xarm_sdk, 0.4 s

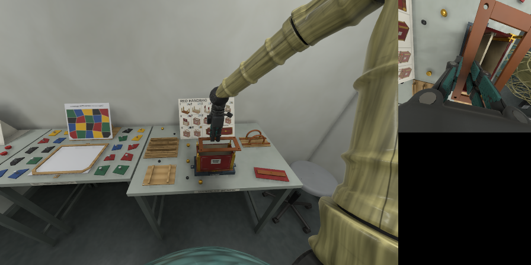R 664 -257 195, 1 1 -100, -98 21 -1, 20. Base. Camera 134 -25 648, 78 -21 -59, -26 -97 0
arm.set_servo_cartesian([664.4, -256.8, 195.1, -179.6, 0.8, -102.1])
arm.set_gripper_position(155)
base.move(0.0, 0.0, 0.0)

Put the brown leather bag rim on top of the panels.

arm.set_servo_cartesian([664.0, -259.9, 189.6, -179.6, 0.3, -102.0])
arm.set_gripper_position(0)
base.move(0.1, 0.0, 0.0)
